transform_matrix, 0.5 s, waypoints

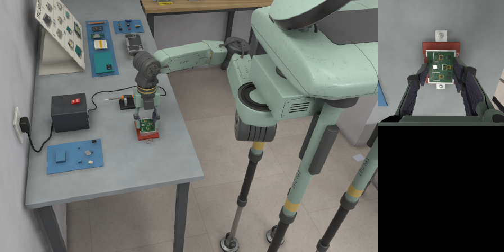R 511 -253 38, 2 -1 -100, -100 0 -2, 49. Base. Camera 661 719 921, -23 -70 -67, -97 25 6
matrix: -0.003 -1.000 0.023 0.511 -1.000 0.003 -0.010 -0.253 0.009 -0.023 -1.000 0.038; gripper: 0.049
base: 0.000 0.000 0.000

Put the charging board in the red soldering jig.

matrix: -0.003 -1.000 0.009 0.511 -1.000 0.003 0.002 -0.253 -0.002 -0.009 -1.000 0.026; gripper: 0.040
